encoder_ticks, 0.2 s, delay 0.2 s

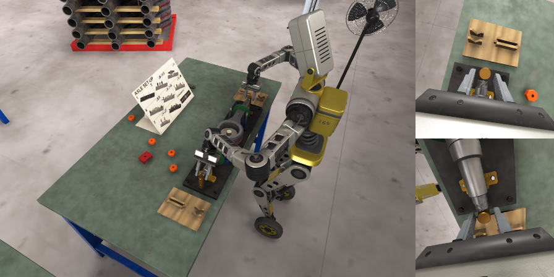R joints 75 51 -83 119 -100 90 -24, 375 -184 919, 0 0 -100, 100 2 0, 41. L joints 103 80 -118 113 -120 93 126, 361 488 932, 0 52 -85, 100 1 0, 41. Torso joints 425. Base. Camera 33 1084 1933, 30 -60 -74, -89 -46 1
2906,2630,1100,3404,906,3078,1778,41,3216,2964,710,3336,681,3112,3480,41,425,0,0,2048

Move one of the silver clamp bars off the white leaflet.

2939,2631,1126,3412,950,3114,1784,41,3273,2973,778,3321,825,3169,3051,41,425,0,0,2048
